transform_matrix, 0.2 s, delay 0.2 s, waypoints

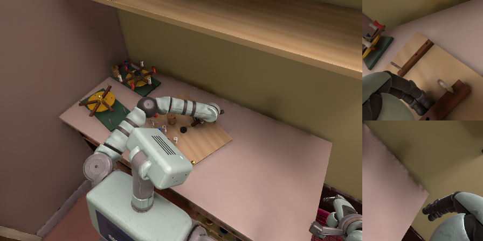R 324 -458 331, 0 0 -100, 100 0 0, 81, tips 13 -10 103, 18 89 104, 3 90 105. L 646 90 21, 0 0 -100, -38 -92 0, 26, tips 12 -20 104, 20 -59 105, 6 -59 105. Base. Camera 25 -220 919, 51 35 -79, 53 -84 -3
right matrix: 0.000 1.000 -0.002 0.324 1.000 0.000 0.005 -0.458 0.005 -0.002 -1.000 0.331; gripper: 0.081; thumb: 0.013 -0.010 0.103; index: 0.018 0.089 0.104; middle: 0.003 0.090 0.105
left matrix: 0.924 -0.382 -0.004 0.646 -0.382 -0.924 -0.001 0.090 -0.003 0.002 -1.000 0.021; gripper: 0.026; thumb: 0.012 -0.020 0.104; index: 0.020 -0.059 0.105; middle: 0.006 -0.059 0.105
base: 0.000 0.000 0.000

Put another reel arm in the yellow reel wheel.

right matrix: 0.000 1.000 -0.001 0.324 1.000 0.000 0.001 -0.458 0.001 -0.001 -1.000 0.331
left matrix: 0.924 -0.381 -0.004 0.646 -0.382 -0.924 -0.001 0.090 -0.003 0.002 -1.000 0.020; gripper: 0.014; thumb: 0.012 -0.026 0.104; index: 0.020 -0.051 0.105; middle: 0.006 -0.050 0.105
